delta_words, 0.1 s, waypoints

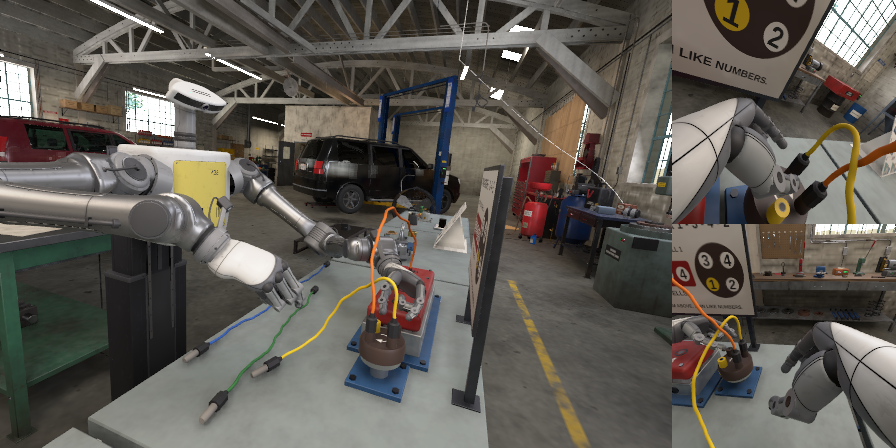R -72 249 561, 38 80 46, 84 -10 -53, 22, tips 14 24 134, 16 78 135, 7 47 80, -11 44 71. L 157 306 668, -39 46 -80, -90 1 44, 25, tips 14 -21 135, 16 -78 135, 7 -47 80, -11 -44 71. Base. Camera 461, 1 18 98, 100 -8 0

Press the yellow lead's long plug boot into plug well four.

R right 1 tipaway 0 close 1t500500500i500500500m500500500r500500500 L left 6 up 19 away 43 tipnear 1 close 2t501498499i500500501m500500501r500500500 B500500500
